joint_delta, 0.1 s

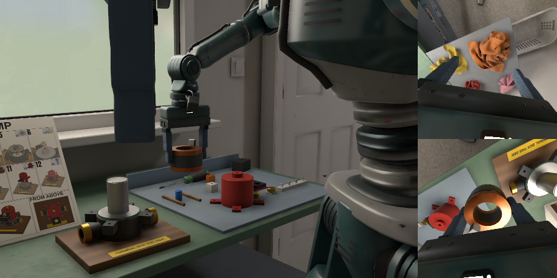R joints 48 98 -77 127 76 -65 102, 269 -405 183, -1 0 -100, 93 37 -1, 79. L joints 102 72 -90 127 100 -97 56, 345 282 365, 0 0 -100, 0 100 0, 110. Torso joints 494. Base. Camera 333 563 393, -12 -98 -17, -99 12 0

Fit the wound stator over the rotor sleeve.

R528398550446510418617492 L500502500501500501499500 B500500500
